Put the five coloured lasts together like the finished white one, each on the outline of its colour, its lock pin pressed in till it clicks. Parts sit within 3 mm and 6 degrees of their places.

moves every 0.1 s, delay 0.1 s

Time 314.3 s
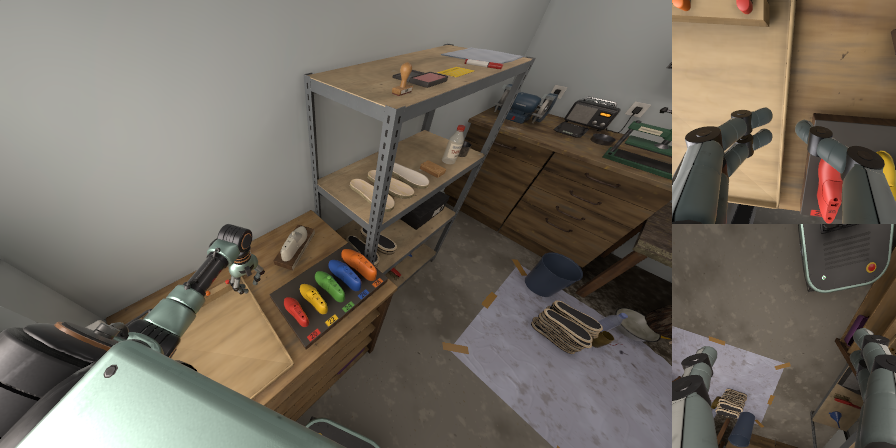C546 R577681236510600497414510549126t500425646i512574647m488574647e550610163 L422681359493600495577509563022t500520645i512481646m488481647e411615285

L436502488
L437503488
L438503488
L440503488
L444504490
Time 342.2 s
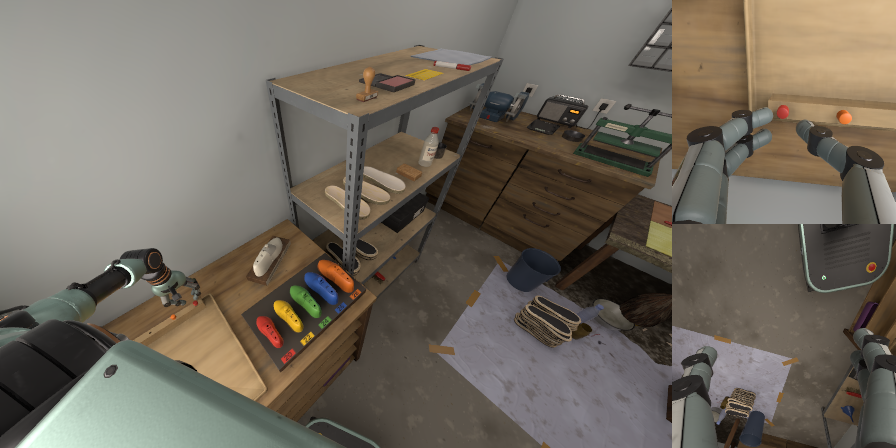C546 R577681236510600497414510549126t500425646i512574647m488574647e550610163 L374686350506600506426509433022t500520646i512481647m488481647e380589278

hold
hold
L501499500
L502498500
hold
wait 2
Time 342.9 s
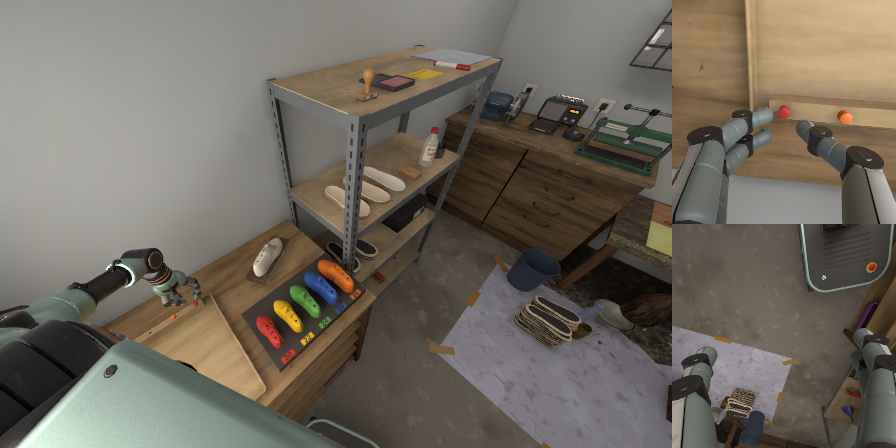C546 R577681236510599497414510549126t500425646i512574647m488574647e550610163 L374686350506600506426509433022t500520646i512481647m488481647e380589278

L501506500
L501513501
L502516500
R501500500 L501516500
L501513500
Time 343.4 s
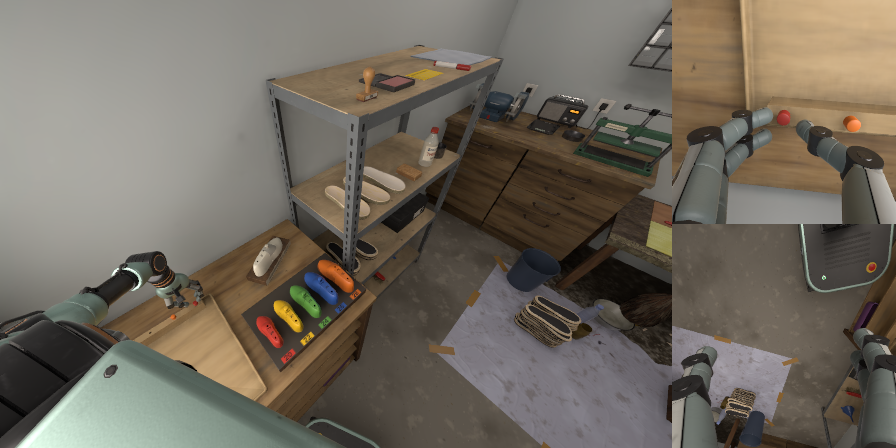C546 R577681237510599497414510549126t500425646i512574647m488574647e550610163 L374692351506600506426509433022t500520646i512481647m488481647e383594279

L502508499500500500500
L501504499
hold
hold
hold
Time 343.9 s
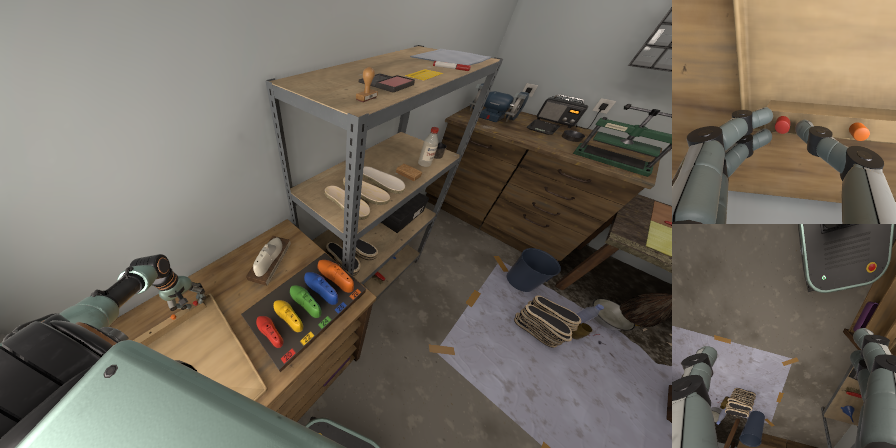C546 R577681237510600497414510549126t500425646i512574647m488574647e549610163 L374695351506600506426508433022t500520645i512481647m488481647e387598280

hold
L500501500
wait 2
Lt500496500i500505500m500505500
Lt500495500i500506500
Li500506500m500506500
Lt500495500i500506499m500506499
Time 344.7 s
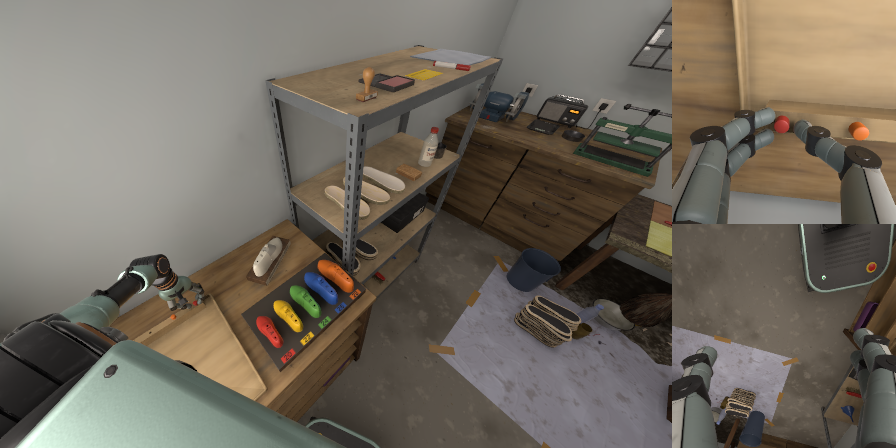C546 R577681237510600497414510549126t500425646i512574647m488574647e549610163 L373695351506600506426508433014t500516645i512486647m488485647e387598281

Lt500496501m500505500
Lt500498500i500501500m500501500
Lt500497499i500504499m500502499
Lt500493496i500507497m500505497
Lt500491496i500509497m500507497
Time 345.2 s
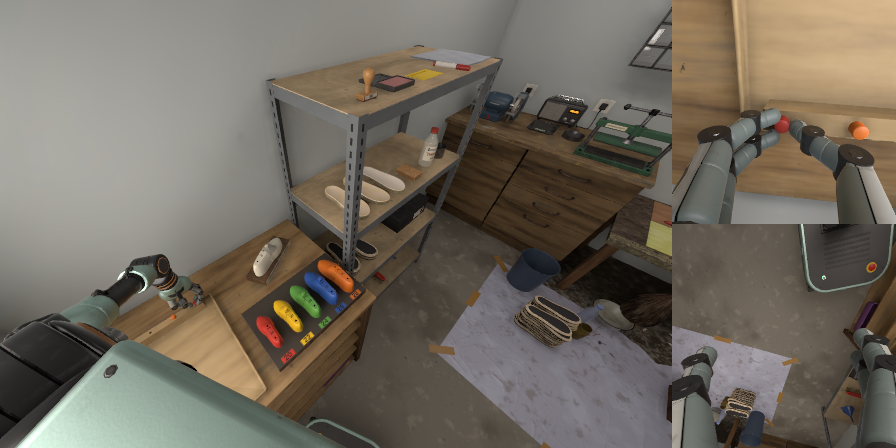C546 R577681237510600497414510549126t500425646i512574647m488574647e549610163 L373695351506600506426508433007t500513645i512489647m488489647e387598281

L501495500i500508497
L501489499t500493497
L501479499t500494498i500506498m500504499
L504472498t500495498m500502500
L517472494
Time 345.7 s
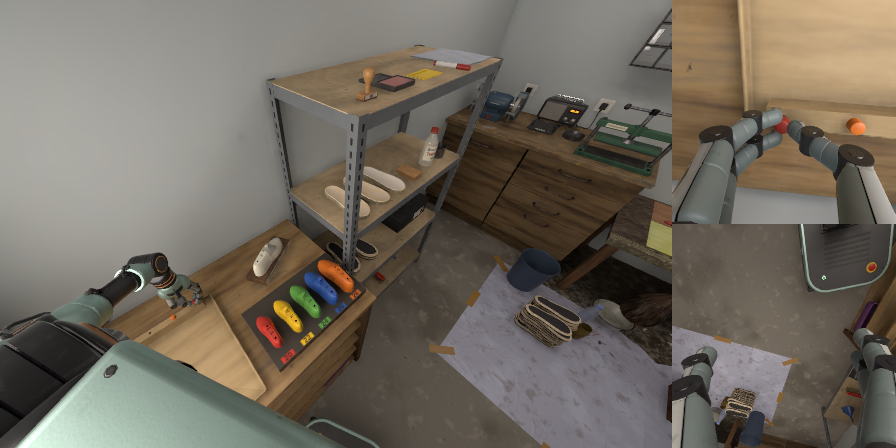C546 R577681237510599497414510549126t500425646i512574647m488574647e550610163 L374690351506600506426509433004t500512645i512490646m488491646e381591278

L533477489m500503499
L547484484t500494498
L555488481t500493497i500507497m500504498
L558491481t500494498
L559492481t500495498i500506498m500503499
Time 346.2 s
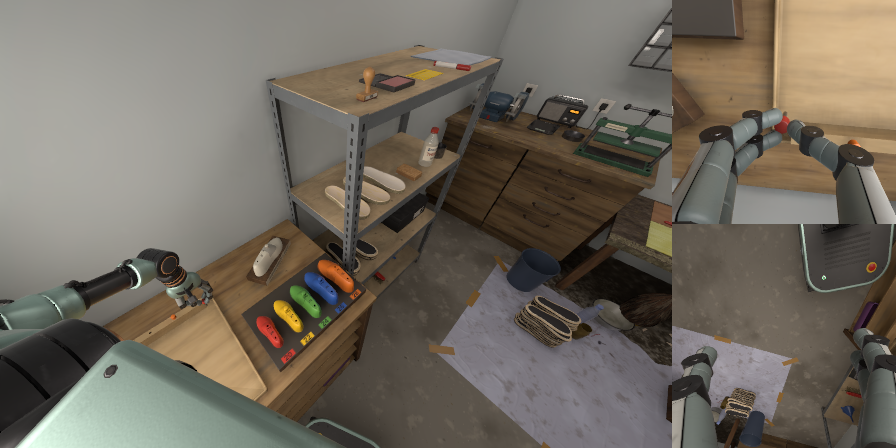C546 R577681237510599497414510549126t500425646i512574647m488574647e550610163 L395680344506600506426508433004t500512645i512490646m488491646e374580274

L558494481500499500500
L560495480
L557496481
L555496482499499499500
L551498484
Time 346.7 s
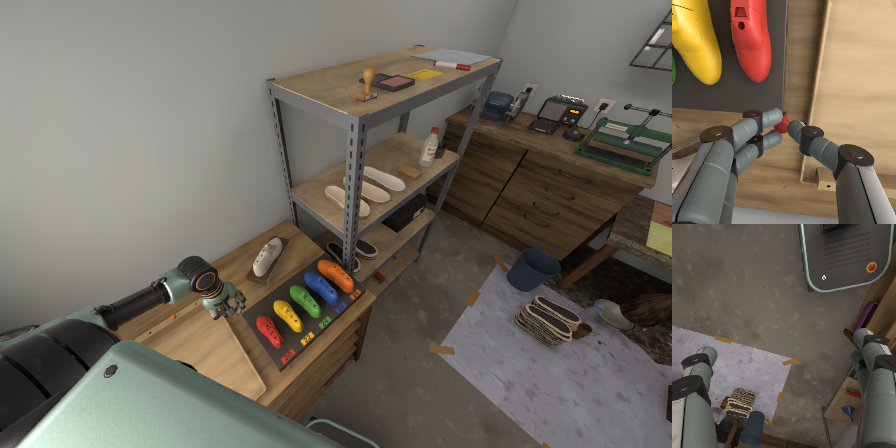C546 R577681237510599497414510549126t500425646i512574647m488574647e549610163 L425678333506600506427508433004t500512645i512490647m488491646e383598265

L545500486
L534502489
L524504491
L513503495
L505502498
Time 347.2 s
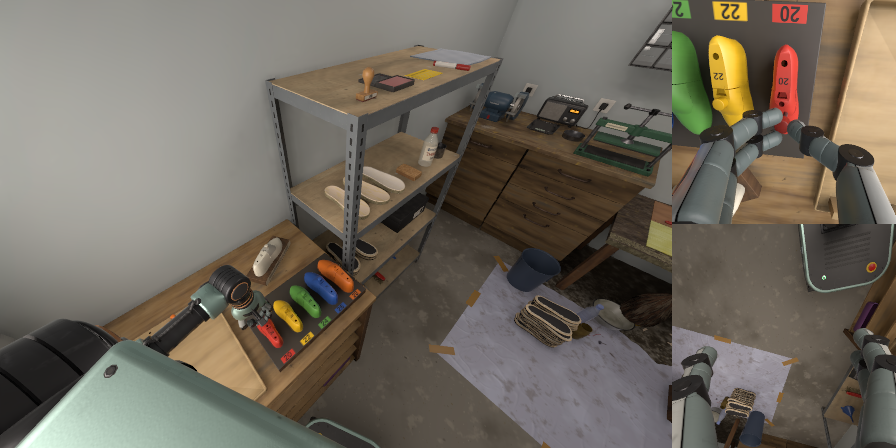C546 R577681237510600497414510549126t500425646i512574647m488574647e549610163 L444679327506600505427508432004t500512645i512490647m488491646e399614257

hold
hold
hold
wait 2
L499500499
hold
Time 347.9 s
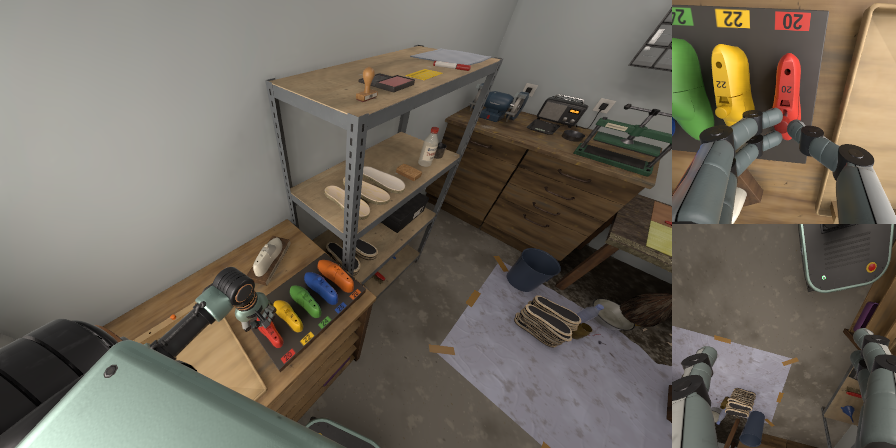C546 R577681237510600497414510549126t500425646i512574647m488574647e549610163 L444679327506600505427508432004t500512645i512490647m488491646e399614256

hold
hold
L501500500
L501502501
L501504501
L501505501501500500500
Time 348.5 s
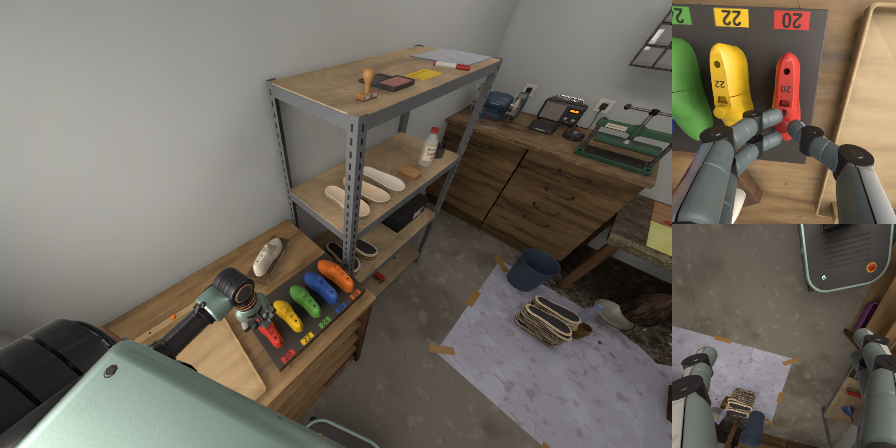C546 R577681237510600497414510549126t500425646i512574647m488574647e549610163 L444680327506600505427508432004t500512645i512490647m488491646e400615256

L500505500
L500505499
L500505499
L500505500
L500505500
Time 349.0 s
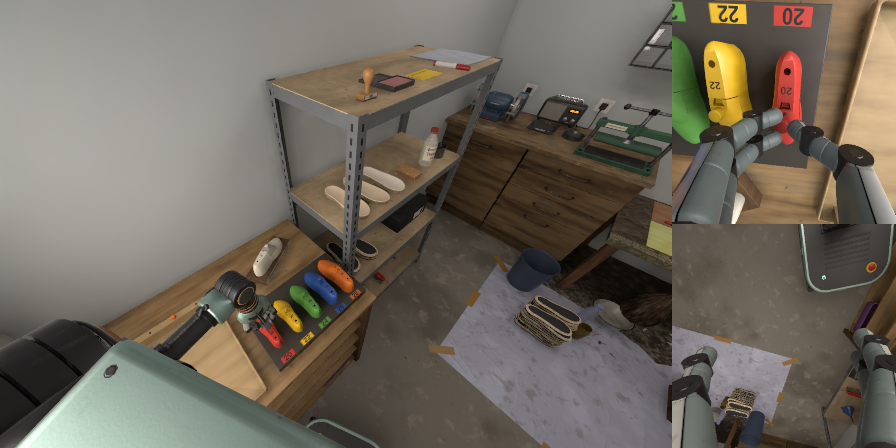C546 R577681237510600497414510549126t500425646i512574647m488574647e549610163 L444683328506600506427509432004t500512645i512490647m488491646e402616255

L500505499i500507497
Lt500494497i500508496
Lt500493497i500509496m500504499
L500501500t500492497m500505498
hold
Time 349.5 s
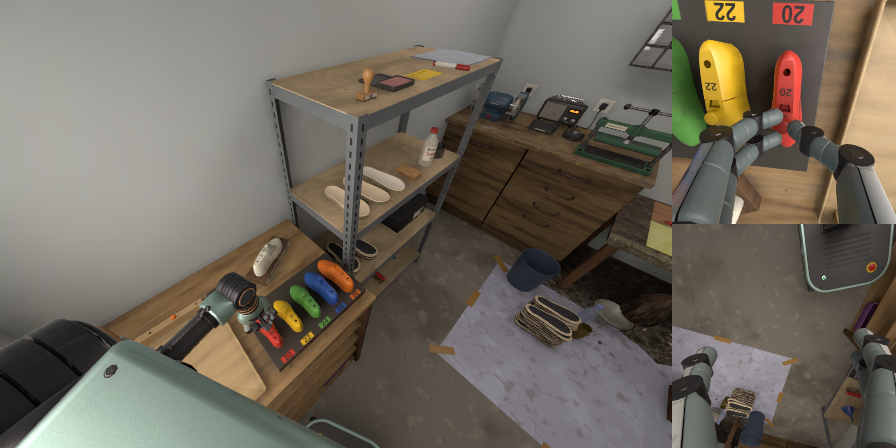C546 R577681237510600497414510549126t500425646i512574647m488574647e549610163 L444685328506600506427509432003t500511644i512491646m488491646e402616255

L500501500t500489496i500511496m500506498
L500504500t500489495i500511495
L500506500t500489495i500512495m500507497
L500507499
L500509499
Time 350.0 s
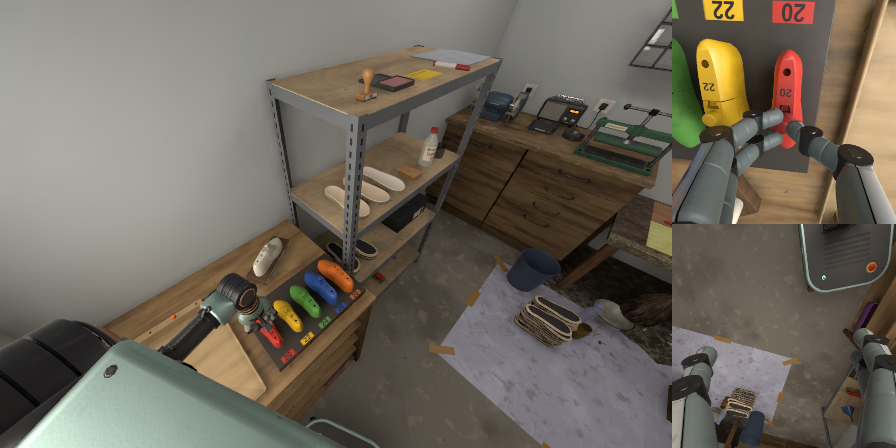C546 R577681237510600497414510549126t500425646i512574647m488574647e549610163 L444686328506600506427509432002t500510644i512491646m488492646e403617255

L500510500
L499511500
L500511500
L500509500
Lt500489495i500510496m500507497
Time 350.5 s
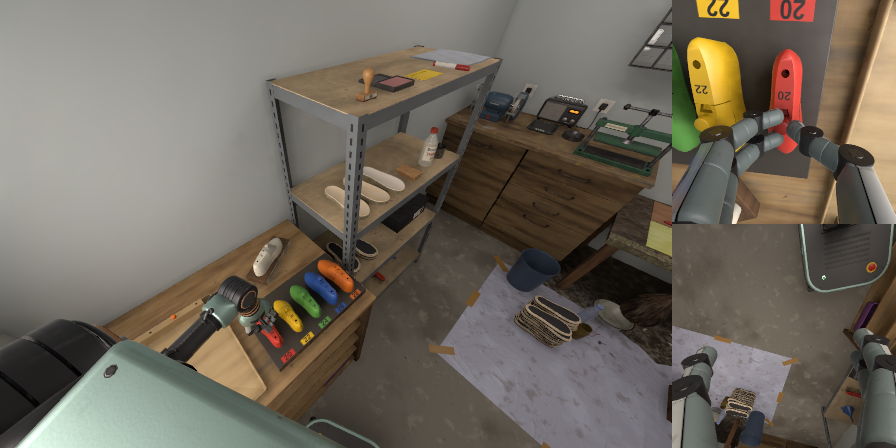C546 R577681237510600497414510549126t500425646i512574647m488574647e549610164 L444688328507600507427509432002t500511644i512492645m488493645e405618255

hold
hold
L499506499t500494498i500505499m500504499
L499503499t500499500i500501500m500501500
L500502499t500501500i500499500m500499500
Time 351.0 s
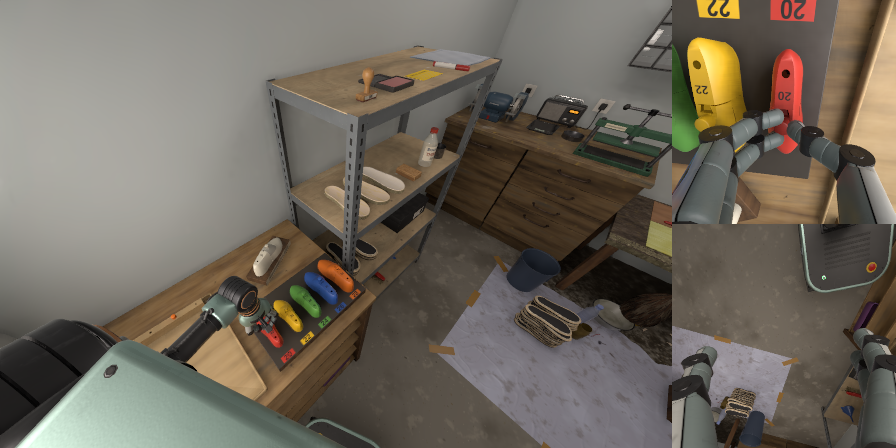C546 R577681237510600497414510549126t500425646i512574647m488574647e549610164 L444688328507600507427510432002t500511644i512491645m488493645e404617255

L500501500t500503500i500498500m500497500
L500500500t500503500i500496500m500496500
L500499499t500505501i500493501m500492501
L500497499t500505501i500491501m500490501
L500494500i500492501m500491501
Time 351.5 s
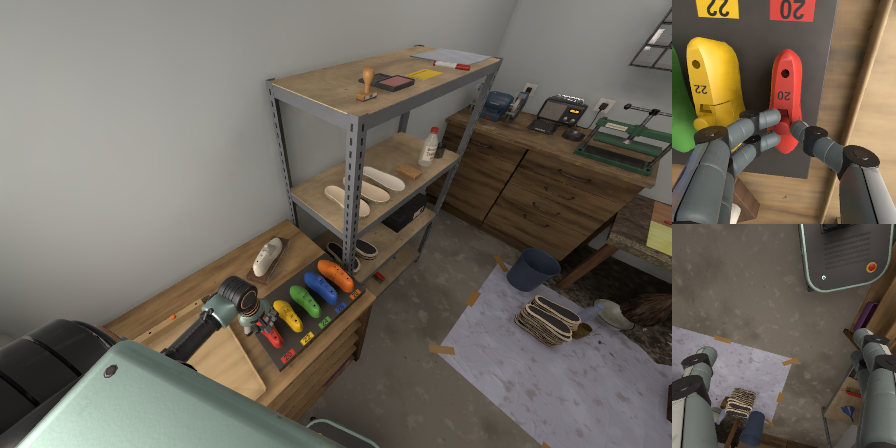C546 R577681237510600497414510549126t500425646i512574647m488574647e549610163 L444688327506600506427509432011t500515644i512487645m488488645e404617254

L500490500i500497501m500496501
L498486500
L489484501
L477485502
L463489504
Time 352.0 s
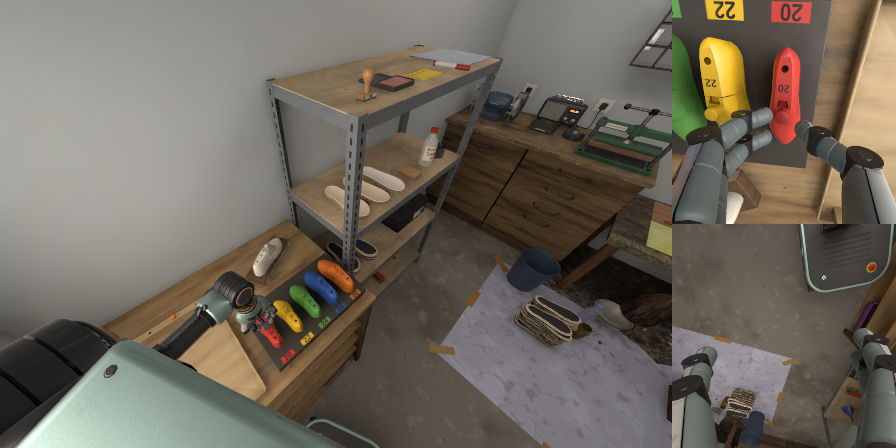C546 R576681237509600497414510549126t500425646i512574647m488574647e549610163 L440682328506600506427509432021t500519645i512481647m488481647e394610258

L451494506
L443498507
L440500507500501500500
L438501507t500501500
L440502506
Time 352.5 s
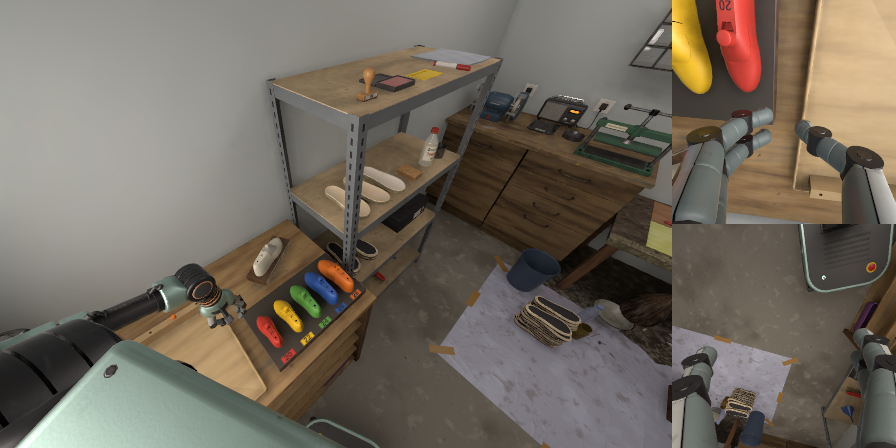C546 R577681237510599497414510549126t500425646i512574647m488574647e550610163 L413680331506600506427509433021t500519645i512481647m488481647e373578272

L440503507
L438503508
L438503508
L441503507500501500500
L447504506
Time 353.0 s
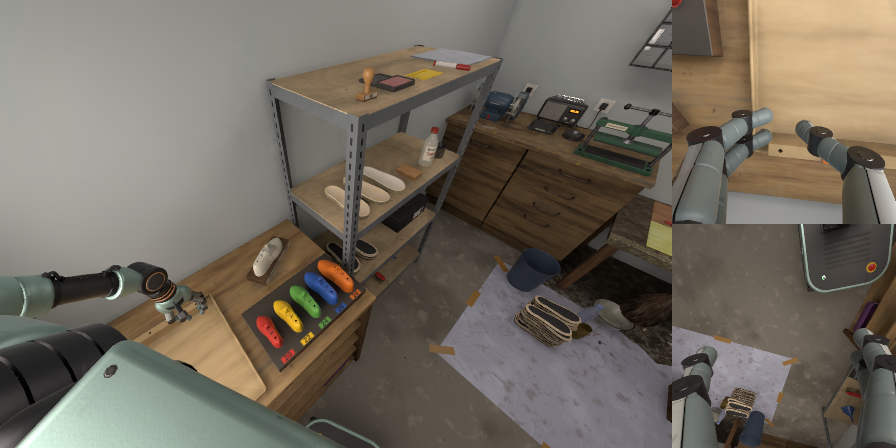C546 R577681237510600497414510549126t500425646i512574647m488574647e549610163 L383682335506600506426509433022t500520645i512481647m488481647e370565279

L455505504
L466507502
L477508501
L489505501
hold
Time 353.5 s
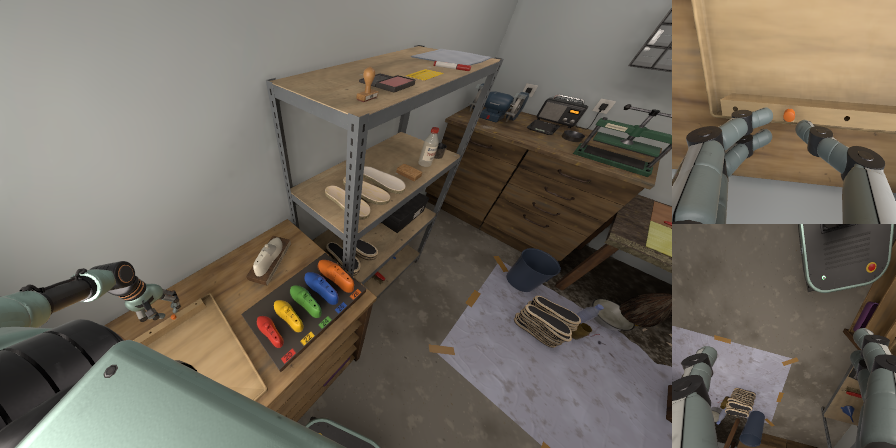C546 R577681237510599497414510549126t500425646i512574647m488574647e550610163 L361686338507600506426509433022t500520645i512481647m488481647e374578275

hold
L501499499
hold
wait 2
L502499499
hold
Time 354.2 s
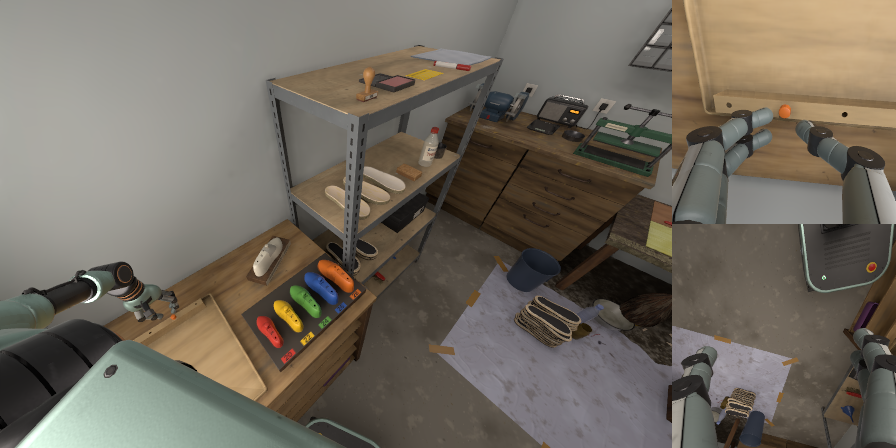C546 R577681237510599497414510549126t500425646i512574647m488574647e550610163 L360686338506600506426509433022t500520645i512481647m488481647e374579275

hold
hold
L500505500
L500512500
L501516499
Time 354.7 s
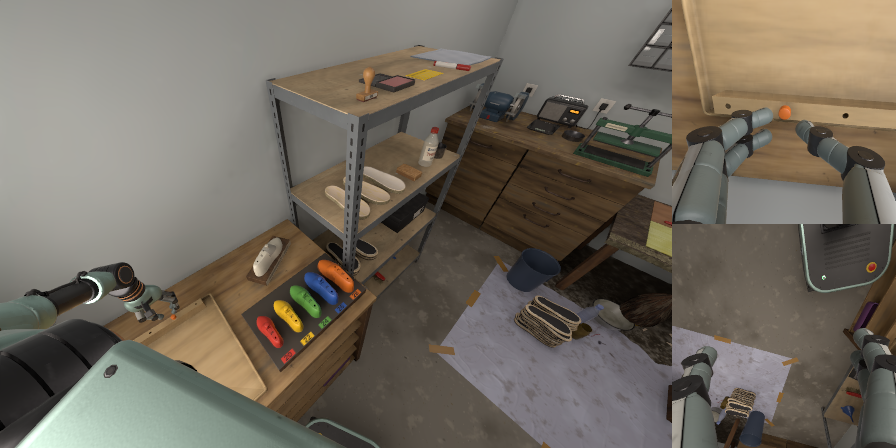C546 R577681237510600497414510549126t500425646i512574647m488574647e550610163 L360689338507600506426509433022t500520645i512481647m488481647e376583274

L501516499
L501513499
L501509500
hold
L501501499
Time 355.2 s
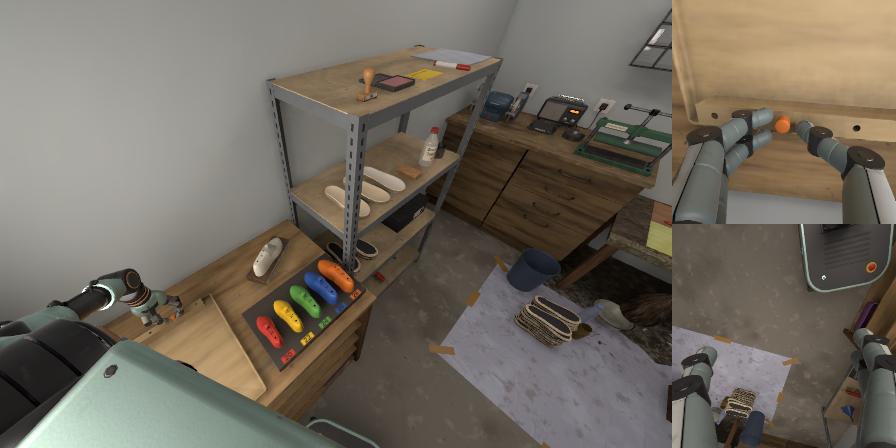C546 R577681237510600497414510549126t500425646i512574647m488574647e550610163 L360695338507600506426509433022t500520645i512481647m488481647e380590275

Lt500500501
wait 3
L501501500
hold
Lt500501501
Lt500502501
hold
Lt500496500i500505500m500504500
Lt500495500m500505500
